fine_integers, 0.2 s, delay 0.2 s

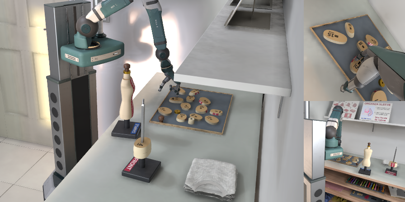R 370 306 47, -25 -18 -95, 74 60 -31, 59, tips 15 -4 124, 15 98 125, 6 43 75. Base. Camera 1542 -1178 861, -60 68 -42, 74 67 3
37017,30566,4744,-12725,-26722,4109,5947,1476,-391,12413,1491,9780,12531,627,4333,7460,0,0,0

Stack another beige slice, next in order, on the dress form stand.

40215,30967,4535,-14706,-26475,333,5964,1494,-385,12406,1490,9726,12518,628,4341,7403,-2,0,3
